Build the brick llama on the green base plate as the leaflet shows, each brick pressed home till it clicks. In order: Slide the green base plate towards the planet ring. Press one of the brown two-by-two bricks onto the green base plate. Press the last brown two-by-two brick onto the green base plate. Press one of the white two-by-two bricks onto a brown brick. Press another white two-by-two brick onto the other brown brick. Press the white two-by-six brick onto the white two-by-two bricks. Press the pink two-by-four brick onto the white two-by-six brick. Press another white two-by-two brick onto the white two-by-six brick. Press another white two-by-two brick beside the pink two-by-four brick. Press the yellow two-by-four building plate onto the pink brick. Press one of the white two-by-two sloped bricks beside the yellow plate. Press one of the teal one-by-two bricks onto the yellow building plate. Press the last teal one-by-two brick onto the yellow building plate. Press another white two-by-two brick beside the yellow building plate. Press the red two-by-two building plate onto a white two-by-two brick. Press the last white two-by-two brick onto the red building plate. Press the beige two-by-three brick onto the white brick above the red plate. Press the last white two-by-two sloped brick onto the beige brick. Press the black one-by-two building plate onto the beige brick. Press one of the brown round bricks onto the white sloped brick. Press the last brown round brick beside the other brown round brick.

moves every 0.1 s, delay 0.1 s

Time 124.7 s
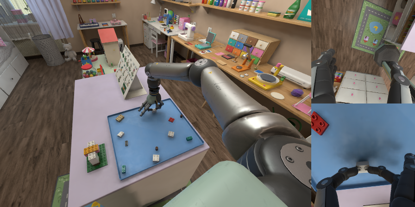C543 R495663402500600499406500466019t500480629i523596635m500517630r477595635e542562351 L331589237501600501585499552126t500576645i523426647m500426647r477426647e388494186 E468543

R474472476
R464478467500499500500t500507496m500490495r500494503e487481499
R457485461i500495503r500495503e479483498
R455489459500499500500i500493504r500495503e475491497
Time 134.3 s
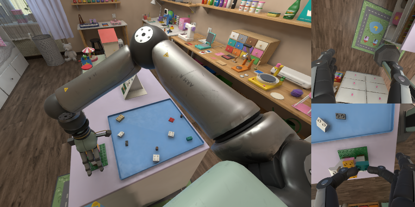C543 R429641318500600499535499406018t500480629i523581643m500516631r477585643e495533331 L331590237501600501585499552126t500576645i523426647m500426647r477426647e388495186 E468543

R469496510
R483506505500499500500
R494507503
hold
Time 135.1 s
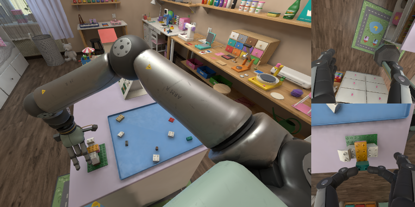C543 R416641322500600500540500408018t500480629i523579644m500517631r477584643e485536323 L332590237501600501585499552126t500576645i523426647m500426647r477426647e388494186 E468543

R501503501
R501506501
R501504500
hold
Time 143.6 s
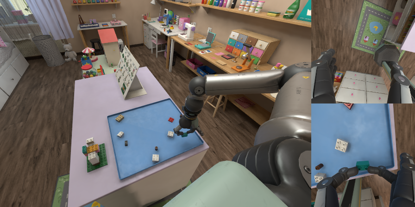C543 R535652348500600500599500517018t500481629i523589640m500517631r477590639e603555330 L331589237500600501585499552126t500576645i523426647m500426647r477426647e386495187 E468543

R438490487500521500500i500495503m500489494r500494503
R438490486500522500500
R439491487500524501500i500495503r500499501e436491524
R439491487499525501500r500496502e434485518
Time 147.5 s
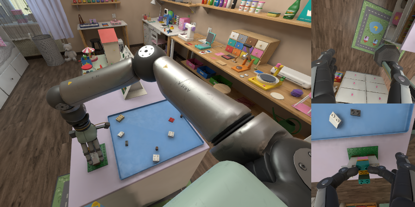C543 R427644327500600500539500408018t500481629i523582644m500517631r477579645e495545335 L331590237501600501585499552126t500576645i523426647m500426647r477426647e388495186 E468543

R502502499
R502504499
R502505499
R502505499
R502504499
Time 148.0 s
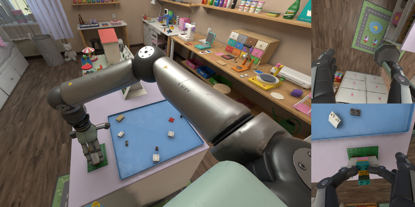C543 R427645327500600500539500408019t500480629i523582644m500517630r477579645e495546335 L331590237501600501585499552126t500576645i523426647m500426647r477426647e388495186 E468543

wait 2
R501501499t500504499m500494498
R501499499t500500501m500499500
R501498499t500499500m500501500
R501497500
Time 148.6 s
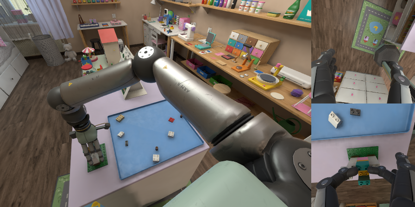C543 R427645327500600500539500408019t500480629i523582644m500517630r477579645e495546335 L331590237501600501585499552126t500576645i523426647m500426647r477426647e388495186 E468543

R502493500t500498500m500502500
R503490500t500499500i500508495m500502500r500509495
R509490501i500512493r500513492
R519492505500502500500i500516489r500517489
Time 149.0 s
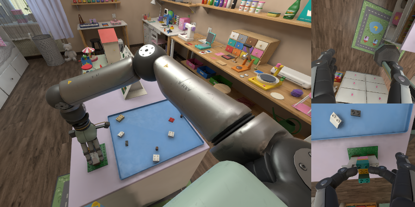C543 R427642327500600500540500408022t500479629i523585642m500519630r477583643e497543336 L332590237501600501585499552126t500576645i523426647m500426647r477426647e388494186 E468543

R534498510500505500500i500511492r500513491
R547505515500508500500i500508493r500511492
R556510517500511500500i500507494e547503523
R560512518500512500500i500507494r500504496e552503521
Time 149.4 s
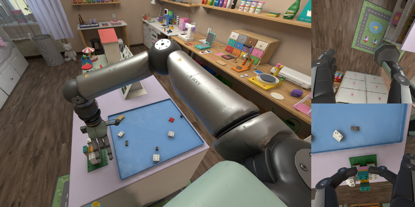C543 R440642331500600500533500406022t500479629i523596635m500519630r477598633e509543342 L332590237501600501585499552126t500576645i523426647m500426647r477426647e388495186 E468543

R559512517500513500500i500506495e551507517
R559512517500514500500i500503497r500501499e552508513
R560512518500514500500r500504496e554507509
R560512519500515500500r500504496
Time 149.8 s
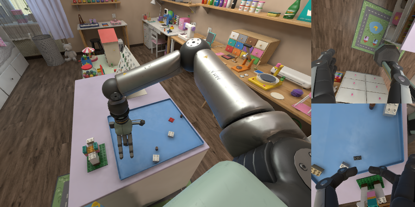C543 R466648339500600500514500401023t500479629i523602630m500519630r477599632e532545350 L331590237501600501585499552126t500576645i523426647m500426647r477426647e388495186 E468543

R560512518499515499500i500503497r500504496
R559512518499514499500
R559512518500513500500
R559512518501512500500e553505489
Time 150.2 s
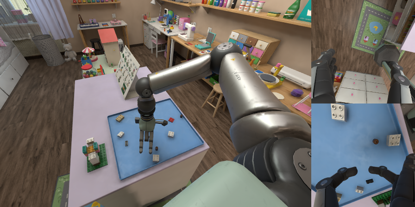C543 R492653347500600499491499400023t500479629i523600631m500519630r477600632e558549351 L331590237501600501585499552126t500576645i523426647m500426647r477426647e387495186 E468543

R557513517500511500500
R550513515500509500500
R536515510i500503497
R520515506501502499500
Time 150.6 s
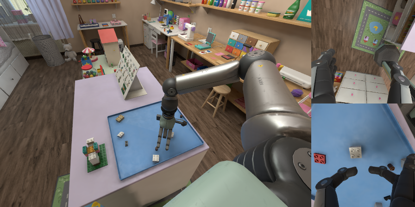C543 R516659354500600500475499403023t500479629i523601631m500519630r477600632e580553345 L331590237501600501585499552126t500576645i523426647m500426647r477426647e387495186 E468543

R509509502
R502502500500500500500
hold
hold
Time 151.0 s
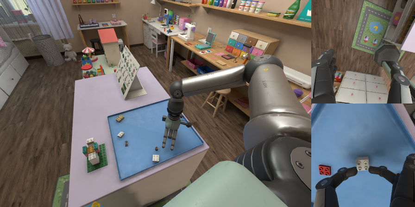C543 R521664356500600500473500404023t500479629i523601631m500519630r477600632e584555343 L331590237501600500585499552126t500576645i523426647m500426647r477426647e387495186 E468543

hold
R500499500
R499499500
R499499500
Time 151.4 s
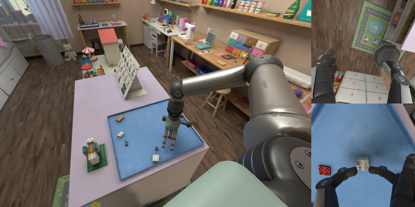C543 R521664356500600500473500404023t500479629i523601631m500519630r477600632e584555343 L331590237501600501585499552126t500576645i523426647m500426647r477426647e387495186 E468543

hold
R500499499
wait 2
R502502499
R503504499500499500500
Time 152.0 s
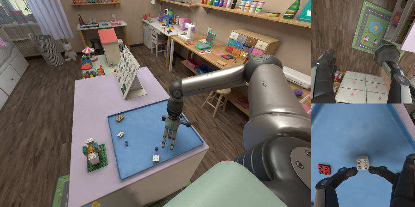C543 R520664356500600500473500404023t500479629i523601631m500519630r477600632e583555343 L331590237501600501585499552126t500576645i523426647m500426647r477426647e387495186 E468543

R502506500
R501506500
hold
hold
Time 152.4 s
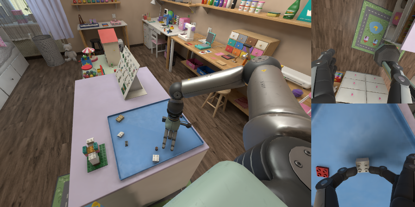C543 R521666356500600500474500403023t500479629i523601631m500519630r477600632e583556343 L331590237501600501585499552126t500576645i523426647m500426647r477426647e387495186 E468543

hold
R501500499
Rt500502500i500502498m500499500r500503497
Rt500505500m500495500
R500501499t500505500
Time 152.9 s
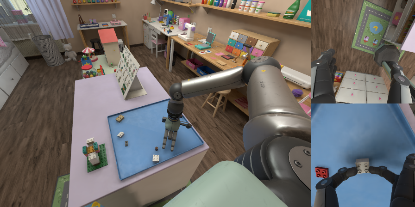C543 R521666356500600500474500403020t500480629i523600631m500518630r477599632e583556343 L331590237501600501585499552126t500576645i523426647m500426647r477426647e387495186 E468543

Rt500504500m500495500r500503497
Rt500499500m500499500
Rt500502498i500502499m500495498r500502498
Rt500504496i500498501m500492495r500499501
R501496500t500506496i500495504m500490494r500496503
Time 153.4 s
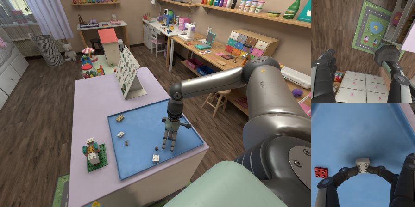C543 R521667356500600500474500403017t500481630i523600632m500516631r477599633e583557344 L331590237501600501585499552126t500576645i523426647m500426647r477426647e387495186 E468543

R501491500i500494505m500490495r500494504
R500483499t500507497i500494505m500489495r500494504
R496476497i500493505r500493504
R482472491500497500500i500494504r500493504e487485505
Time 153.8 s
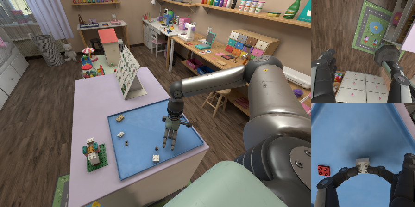C543 R521662356500600500474500403017t500481629i523594637m500516630r477592638e584554343 L331590237501600500585499552126t500576645i523426647m500426647r477426647e387495186 E468543

R466470485500494500500t500507496i500495503r500493504
R454476480500492500500i500494503r500493504
R446483477500490500500i500494503r500493504
R443487475500488500500i500494503r500493503e442490514
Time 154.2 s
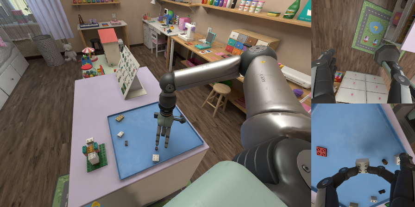C543 R504650349500600500484500401017t500481629i523586641m500516631r477584642e568548348 L331589237501600501585499552126t500576645i523426647m500426647r477426647e387495187 E468543

R443487475500488500500i500494503e438488509
R443487475500488500500
R444487474500487500500i500495502
R443486475499487501500
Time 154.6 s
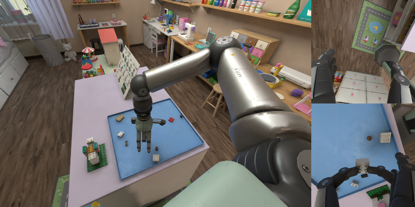C543 R482645340501600500500500400017t500481629i523581644m500516631r477578645e548544351 L331590237501600500585499552126t500576645i523426647m500426647r477426647e387495186 E468543

R444487475499487501500e440482488
R444487475500487501500e438479482
R445486476501487501500e442487479
R444487476500488501500
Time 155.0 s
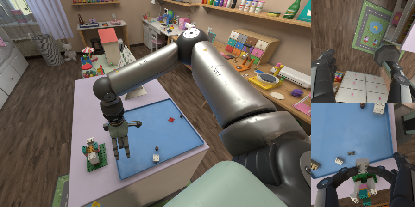C543 R454639328500600500522500402017t500481629i523577645m500516631r477578645e516537344 L331590237501600501585499552126t500576645i523426647m500426647r477426647e388495186 E468543

R445488476500489501500
R450496477500490500500
R457506481500492500500
R474516488
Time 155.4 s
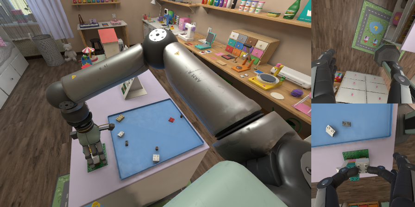C543 R430637318501600500538500407017t500481629i523577645m500516631r477578645e495538332 L331590237501600501585499552126t500576645i523426647m500426647r477426647e388495186 E468543

R491519496500499501500
R500513500
hold
hold
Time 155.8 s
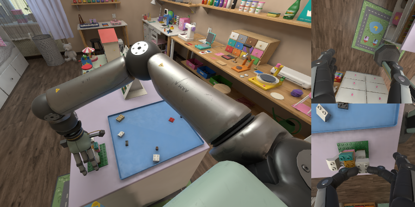C543 R425643316501600500540500408017t500481629i523577645m500516631r477578645e492541331 L332590237501600501585499552126t500576645i523426647m500426647r477426647e388494186 E468543

hold
hold
hold
R503499500
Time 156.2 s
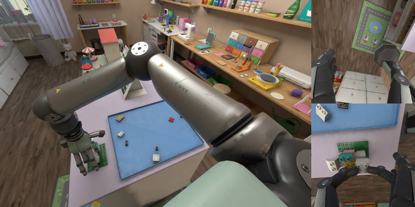C543 R425643316500600500540500408017t500481629i523577645m500516631r477578645e492542331 L331590237501600501585499552126t500576645i523426647m500426647r477426647e388495186 E468543

hold
hold
hold
R500502502
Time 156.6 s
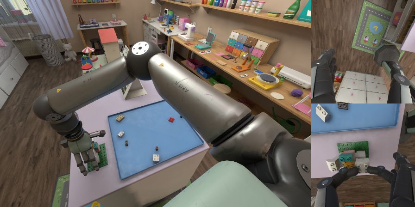C543 R425643316500600500540500408017t500481629i523577645m500516631r477578645e492541331 L332590237501600501585499552126t500576645i523426647m500426647r477426647e388494186 E468543

R499504504
R499504503
R500503501
R501502500
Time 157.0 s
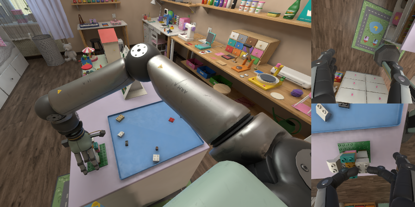C543 R425645317500600500540500408017t500481629i523577645m500516631r477578645e491543331 L332590237501600501585499552126t500576645i523426647m500426647r477426647e388494186 E468543

hold
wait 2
R501500500
R501501500
R502502499
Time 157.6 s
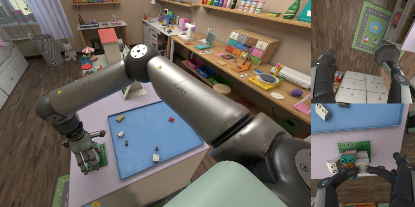C543 R424645317500600500540500408017t500481629i523577645m500516631r477578645e491543331 L332590237501600501585499552126t500576645i523426647m500426647r477426647e388494186 E468543

R502503499
R502505499
R502508499
R502509499
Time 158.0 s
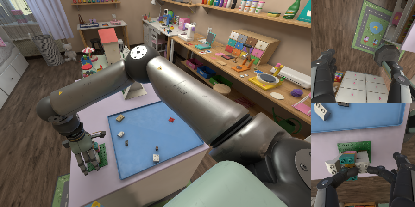C543 R424647318500600500540500408017t500481629i523577645m500516630r477578645e491544331 L331590237501600501585499552126t500576645i523426647m500426647r477426647e388495187 E468543

R502507500
hold
hold
R502502499t500503499m500494498
R502499499t500500501m500499500
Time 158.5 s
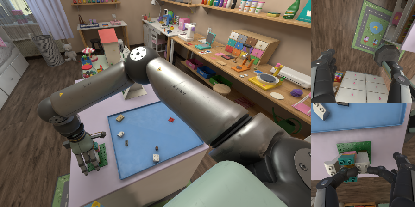C543 R424647318500600500540500408017t500481628i523577645m500516630r477578645e491545331 L331590237501600501585499552126t500576645i523426647m500426647r477426647e388495187 E468543

R501498499t500499500m500501500
R501496499
R502492499t500498500m500502500
R503489500i500502499m500502500r500502499e501491499
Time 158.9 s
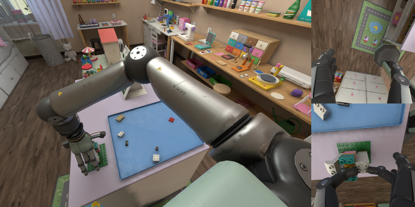C543 R425646317500600500540500408019t500480628i523577645m500517630r477578645e491543331 L332590237501600501585499552126t500576645i523426647m500426647r477426647e388494186 E468543

R508488504500501500500i500511494m500502500r500511495
R515489510500502500500i500517491m500502500r500514492
R528492519500505500500i500515491r500516490
R540496526500508500500i500512492r500515490
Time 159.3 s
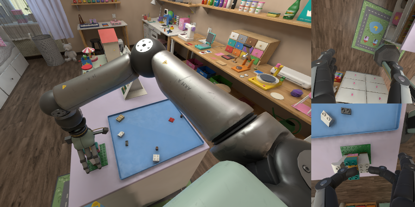C543 R431642322500600500536500407022t500479628i523592638m500519630r477590638e498540336 L332590237501600501585499552126t500576645i523426647m500426647r477426647e388495187 E468543

R547498531500511500500i500510492m500501501r500511492
R550500533500513500500r500507495
R551503534500514500500i500505496e547499519
R552506534500515500500r500504497
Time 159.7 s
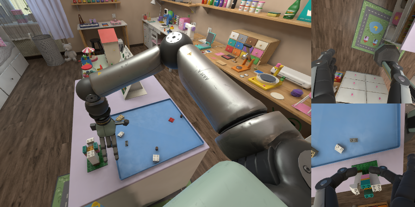C543 R449642334500600500521500402023t500479628i523601631m500520631r477600632e513540344 L331590237501600501585499552126t500576645i523426647m500426647r477426647e388494186 E468543

R551509534500516500500r500503497
R551512534500516500500r500501499
R551514534500516500500
R550514533500516500500e542508504
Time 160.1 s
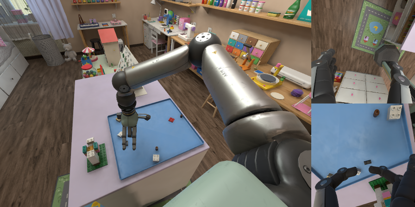C543 R474647351500600500493500400023t500478628i523602629m500520631r477603629e541543351 L331590237501600501585499552126t500576645i523426647m500426647r477426647e387495186 E468543

R550515533500516499500e538506501
R550514533500515500500
R550514533500515500500
R550514534500515500500
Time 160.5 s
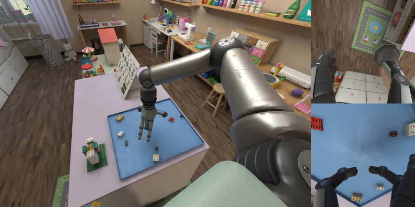C543 R493652364500600500473499404023t500478628i523602629m500520631r477602629e555545351 L331589237501600501585499552126t500576645i523426647m500426647r477426647e388495186 E468543

R550515533501514500500
R550515532501513500500e527507494
R547514531500511500500e520507495
R541514528500509500500e517514496
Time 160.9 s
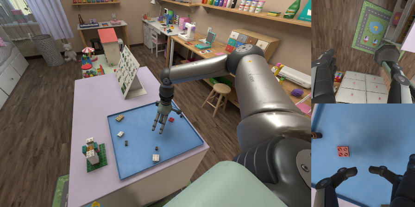C543 R514659378500600500453500412023t500478628i523602629m500520631r477602629e570549348 L331589237501600501585499552126t500576645i523426647m500426647r477426647e387494186 E468543

R529516518501506499500e511515498
R517515509e504512500
R507508504e499508500
Re498502501
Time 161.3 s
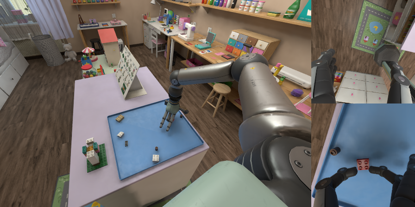C543 R525666386500600500447500415023t500478628i523602629m500520631r477602629e575556347 L331590237501600501585499552126t500576645i523426647m500426647r477426647e387495186 E468543

hold
hold
hold
R500500499
R499500499
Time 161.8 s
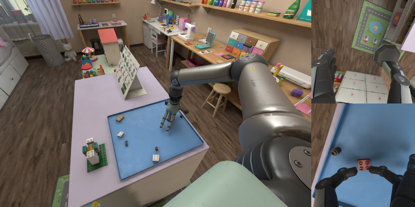C543 R525666386500600500447500415023t500478628i523602629m500520631r477602629e575556347 L331590237501600501585499552126t500576645i523426647m500426647r477426647e387495186 E468543

R499500498
hold
hold
hold
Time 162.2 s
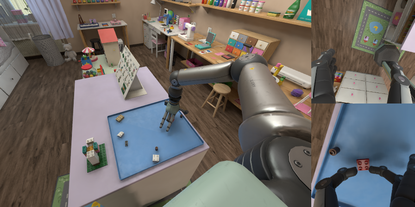C543 R525667385501600500447500415023t500478628i523602629m500520631r477602629e575556347 L331590237501600501585499552126t500576645i523426647m500426647r477426647e387495186 E468543

R500502499500499501500
R500504499
R500506499
R500506499
hold
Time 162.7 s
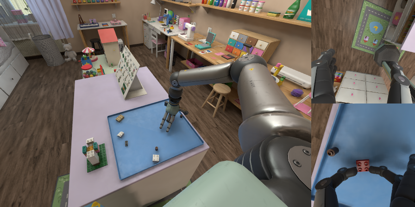C543 R524668385500600500448500415023t500478628i523602629m500520631r477602629e575557347 L331590237501600501585499552126t500576645i523426647m500426647r477426647e387495186 E468543

R501500499
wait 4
R501499500
hold
hold
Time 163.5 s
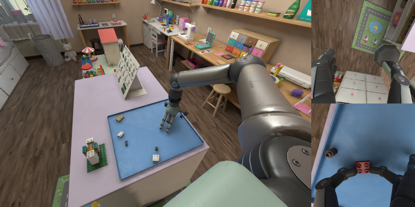C543 R525669385500600500448500415023t500478628i523602629m500520631r477602629e575557347 L331590237501600501585499552126t500576645i523426647m500426647r477426647e387495186 E468543

hold
R500500499t500503501m500496500
Rt500505501m500495500
R500500499t500505500m500495499
Rt500504500m500495500
Rt500500499m500497499
Rt500502498i500497503m500494497r500497502
R501496499t500505496i500494505m500490494r500494505
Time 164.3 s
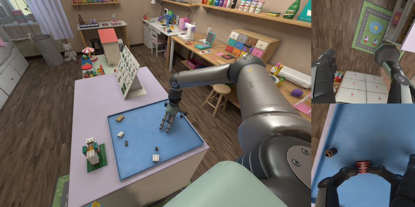C543 R524670385500600500448500415017t500481630i523602629m500516631r477602630e575557347 L331590237501600501585499552126t500576645i523426647m500426647r477426647e387495186 E468543

R500491499i500494505m500489494r500494505
R500483499t500507496i500494505r500494505
R497476497i500494505r500494505
R485471488499502500500i500493505r500493505
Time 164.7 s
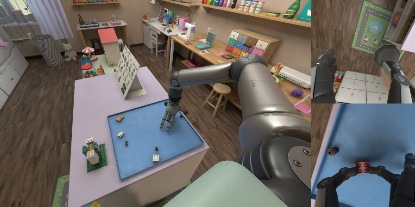C543 R524664385500600500448500415017t500481629i523596635m500516631r477595635e576555346 L331590237501600500585499552126t500576645i523426647m500426647r477426647e387495186 E468543

R470469478499504500500r500493504e490485503
R458474470500506500500e479487506
R451480465500508500500i500496503r500494503e471493508
R450484464499509500500i500495503r500493504e468494508
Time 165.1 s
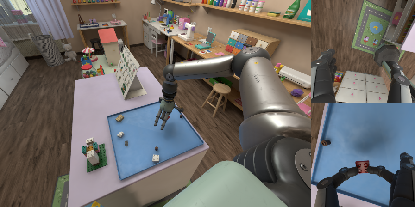C543 R510653375500600500442500419017t500481629i523590639m500516631r477587640e569550348 L331590237501600500585499552126t500576645i523426647m500426647r477426647e387495186 E468543

R450485464499510500500
R450484463500510500500i500499500r500494503
R449484463500510500500i500499500e456488505
R450485463499511500500i500498501r500497501e450482501
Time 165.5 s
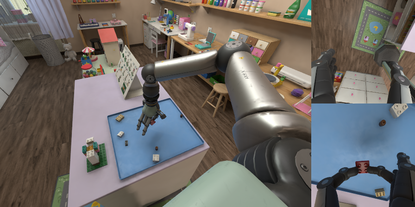C543 R487646359500600500431500428017t500481629i523585642m500516631r477580644e552545351 L331589237501600500585499552126t500576645i523426647m500426647r477426647e387494186 E468543

R450484464499511500500i500496502r500498501e450485498
R451485464500511500500e450485494
R451485465500510501500e448486490
R451488464499510501500i500497501e449493488
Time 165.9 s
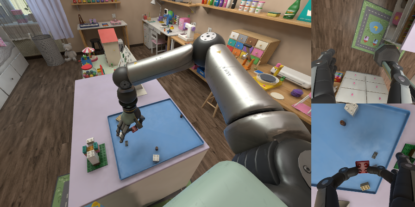C543 R465640344500600501420501440017t500481629i523582644m500516631r477578645e530539348 L331590237501600500585499552126t500576645i523426647m500426647r477426647e388495186 E468543

R449491463499510501500e445490482
R449495463500510500500e444493478
R451497464500509500500i500498501e447503477
R452501464499508501500e451508476
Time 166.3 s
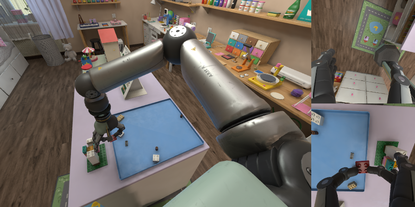C543 R442636328501600500412501453017t500481629i523579644m500516631r477578645e506537340 L331590237501600501585499552126t500576645i523426647m500426647r477426647e388494186 E468543

R458504469500506501500
R472509478500503501500
R486513488
R496509496
